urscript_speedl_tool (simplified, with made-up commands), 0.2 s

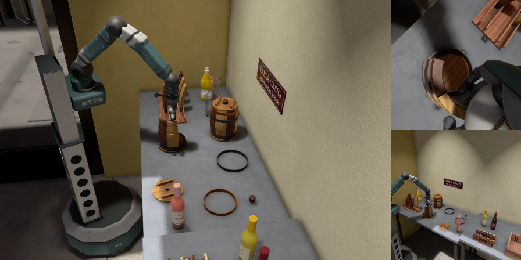R -112 975 1419, 10 79 -61, -5 62 79, 25, tips 16 19 107, 16 74 107, 6 43 74. Base. Camera 1169, 0 58 81, 100 -1 0

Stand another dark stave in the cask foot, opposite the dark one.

speedl(in_tool([-0.007, -0.072, -0.103, 0.00, 0.01, 0.02]), a=5)
rq_move(185)
set_thumb([-0.002, -0.010, 0.005])
set_index([-0.004, 0.014, 0.014])
set_middle([0.000, 0.000, 0.000])
set_base([0.000, 0.000, 0.00])
